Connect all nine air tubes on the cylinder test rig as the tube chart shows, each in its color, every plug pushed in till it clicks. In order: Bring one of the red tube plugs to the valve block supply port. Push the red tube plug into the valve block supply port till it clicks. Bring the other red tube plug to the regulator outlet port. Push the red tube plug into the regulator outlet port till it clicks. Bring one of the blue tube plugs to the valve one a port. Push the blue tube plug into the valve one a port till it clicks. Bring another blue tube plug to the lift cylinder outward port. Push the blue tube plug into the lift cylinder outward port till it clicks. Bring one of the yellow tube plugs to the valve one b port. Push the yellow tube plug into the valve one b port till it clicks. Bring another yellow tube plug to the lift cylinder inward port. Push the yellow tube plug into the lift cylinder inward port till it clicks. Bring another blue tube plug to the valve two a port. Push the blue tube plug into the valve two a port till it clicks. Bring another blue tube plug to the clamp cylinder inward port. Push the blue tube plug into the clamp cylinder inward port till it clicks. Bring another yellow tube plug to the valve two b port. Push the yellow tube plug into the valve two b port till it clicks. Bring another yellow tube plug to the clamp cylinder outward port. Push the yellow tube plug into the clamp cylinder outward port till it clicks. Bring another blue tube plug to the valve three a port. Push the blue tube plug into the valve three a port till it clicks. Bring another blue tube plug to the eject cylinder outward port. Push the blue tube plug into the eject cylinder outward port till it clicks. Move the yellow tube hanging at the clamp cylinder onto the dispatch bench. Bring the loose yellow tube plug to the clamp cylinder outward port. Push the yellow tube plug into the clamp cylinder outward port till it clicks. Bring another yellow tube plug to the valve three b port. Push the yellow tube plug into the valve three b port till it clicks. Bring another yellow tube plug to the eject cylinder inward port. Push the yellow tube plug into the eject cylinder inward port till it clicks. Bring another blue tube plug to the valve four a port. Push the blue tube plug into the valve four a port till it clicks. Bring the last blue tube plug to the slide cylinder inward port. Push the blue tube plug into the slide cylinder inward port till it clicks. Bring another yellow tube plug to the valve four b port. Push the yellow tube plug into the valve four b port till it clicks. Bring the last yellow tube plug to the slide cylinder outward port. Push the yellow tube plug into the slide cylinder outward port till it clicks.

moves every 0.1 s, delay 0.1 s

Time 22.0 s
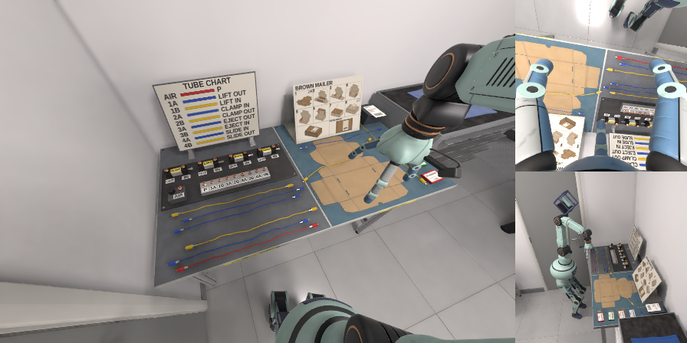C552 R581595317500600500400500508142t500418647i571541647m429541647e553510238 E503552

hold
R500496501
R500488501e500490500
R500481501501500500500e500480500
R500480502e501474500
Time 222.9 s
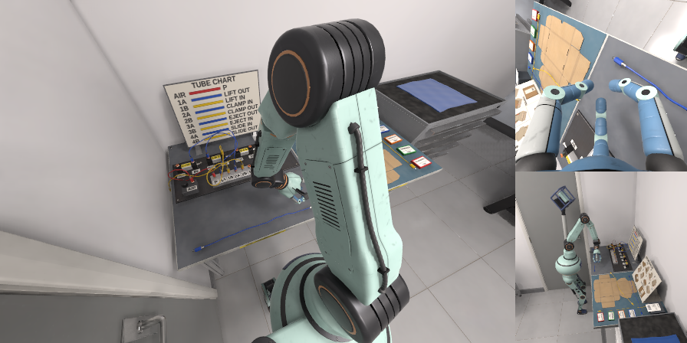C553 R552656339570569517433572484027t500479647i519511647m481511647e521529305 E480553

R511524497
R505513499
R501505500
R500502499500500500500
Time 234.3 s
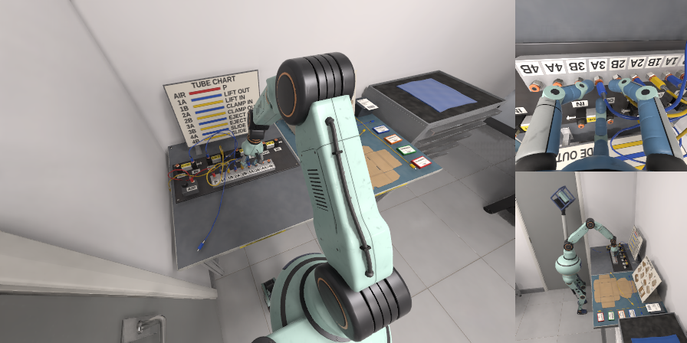C553 R494662385483598503403483518027t500479647i519511647m481511647e525542322 E480553

hold
Rt500505500i496498500m504498500
R499499500
Rt500505500i496498500m505498500
Rt500505500i496497500m505497500
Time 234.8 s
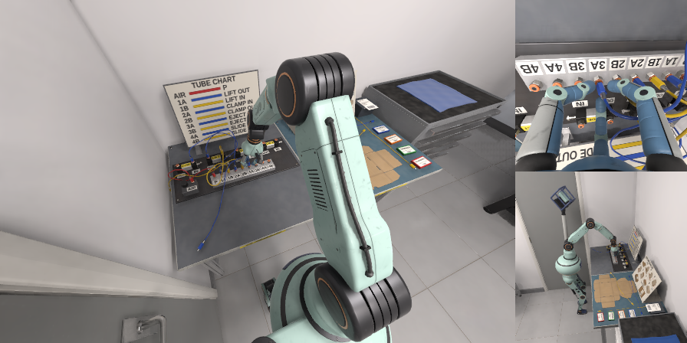C553 R494662385483598503403483518021t500483647i516509647m484509647e525542322 E480553

Rt500505500i496497500m505497500
Rt500505500i495497500m505497500
Ri495498500m505497500
Rt500502499i498499499m502499499
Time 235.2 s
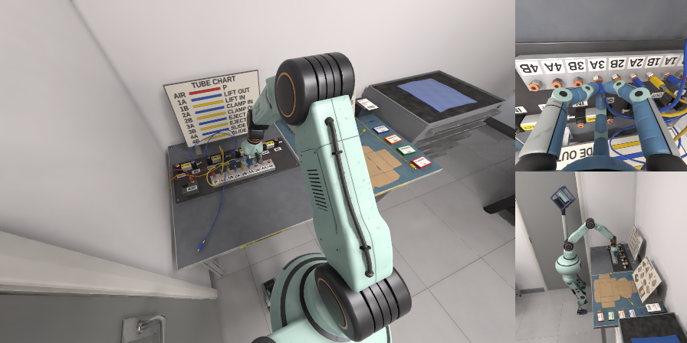C553 R494662385483598503403483518010t500488647i512507647m489507647e525542322 E480553

R500501500t500514492i483490488m517490488
R501502501t500526483i470483474m530482474
R501504501t500532476i463479463m537478462
R500507500
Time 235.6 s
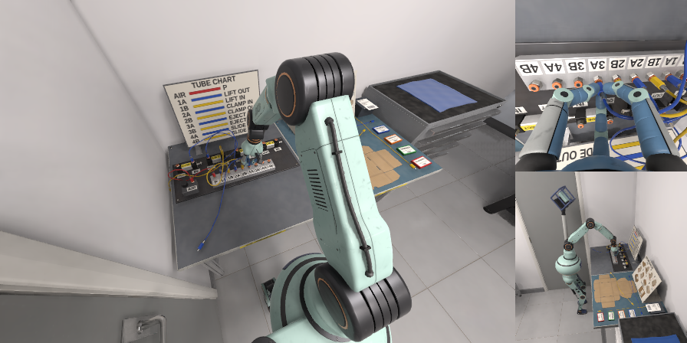C553 R494662385483598503403483518006t500490646i510505646m491506646e525542322 E480553

R499510500i464479465
R499513500t500529479
R499513500
R499513500
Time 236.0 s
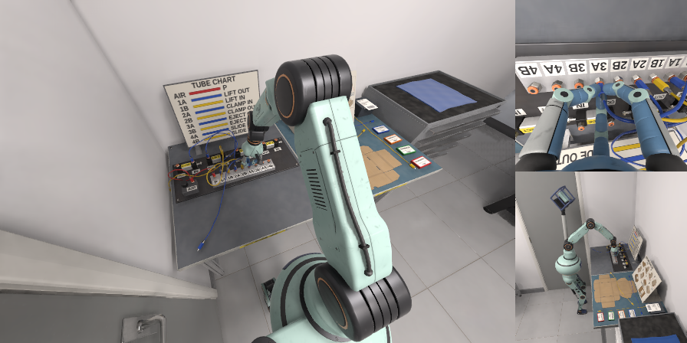C553 R494664385483598503403482518005t500491645i510506645m491506645e525543324 E480553

hold
hold
R499508500
R499503500
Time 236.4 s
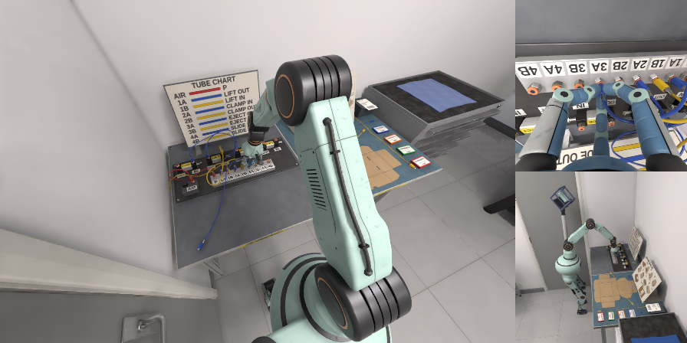C553 R494664385483598504403482518005t500491645i510506645m491506645e524543324 E480553

R499501500
R499499500
Rt500530478m536479464
hold
R499499500
hold
Rt500524484i471483476m529483475
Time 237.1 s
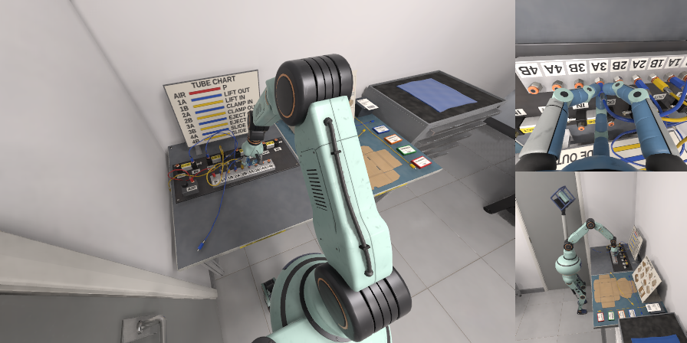C553 R494663385483599503403483518005t500491645i510505645m491506645e525543323 E480553

R499500500t500509496i489494494m511493494
Rt500499500i501500500m499500500
Rt500497500i502502500m498502500
Rt500496499i504502499m497503499
R500500500t500491500i507505500m492505500
R500497500t500490500
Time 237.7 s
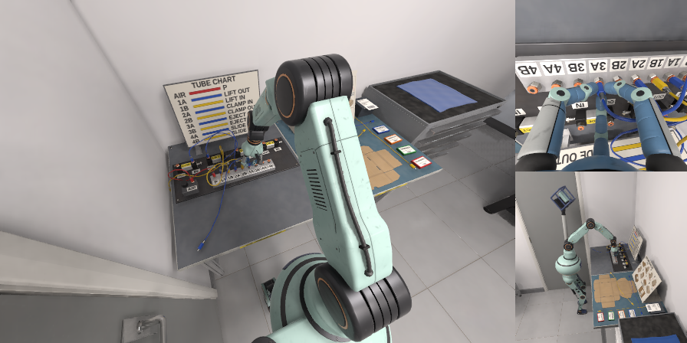C553 R494663385483598503403483518013t500486646i513507645m488508646e525543323 E480553

R500493500t500494501i504503501m495502501
R500489500t500499501
R500481500
R500472500
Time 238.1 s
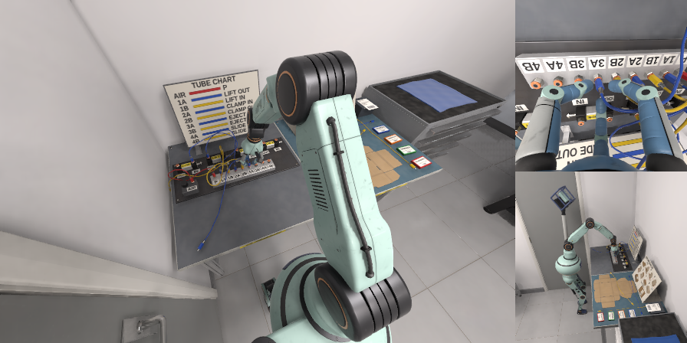C553 R494659385483598503403483518027t500478647i518511646m482511646e525541322 E480553

R499460498
R498453494499501499500
R494452485499508496500
R490458476498515493500
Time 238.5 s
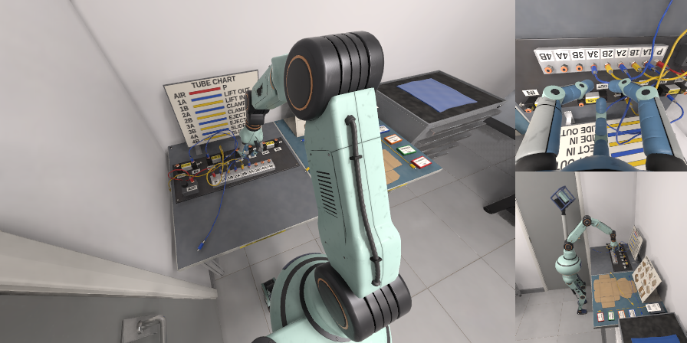C553 R493641383484599503404484521027t500479647i518511646m481511647e527533314 E480553

R486469468496520489500
R484479462494525487500
R482489460492527487500
R482495460491526488500
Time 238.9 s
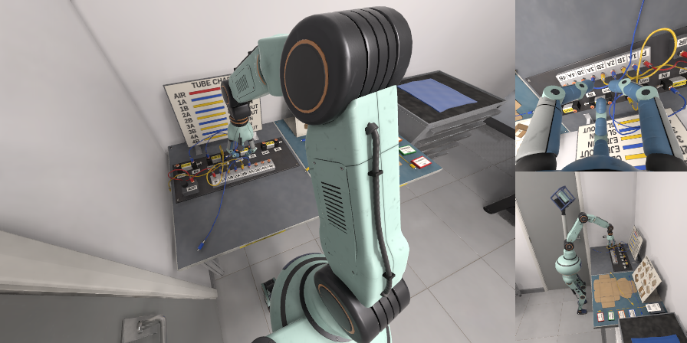C553 R488629368500600500414501551027t500479647i518511646m481511647e525526303 E480553

R482500459490526489500
R481503458489527489500
R481506459488527490500
R482509459487527492500
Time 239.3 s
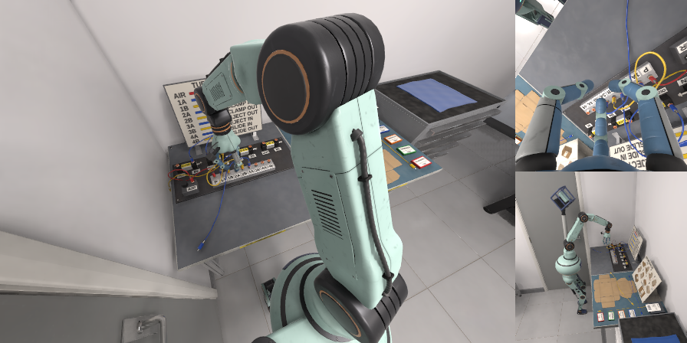C553 R480629350513598482442522579027t500479647i518511646m481511647e518527300 E480553

R483512459486527494500
R483514460485526495500
R483518459485527496500
R483520460485527498500
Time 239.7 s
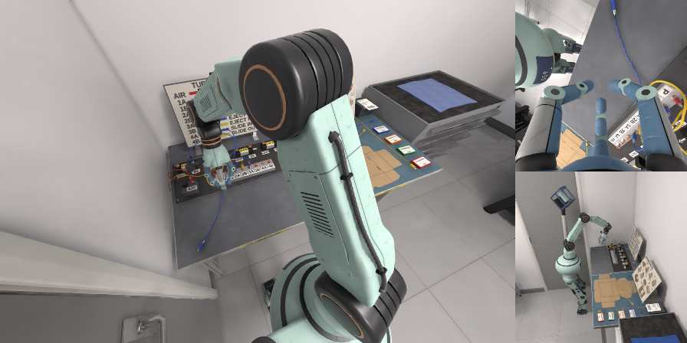C553 R472634332510590459479543588027t500479647i518511646m482511647e512530302 E480553

R484524460484528500500
R485528461484528501500
R486534462485527502500
R487539465486526504500
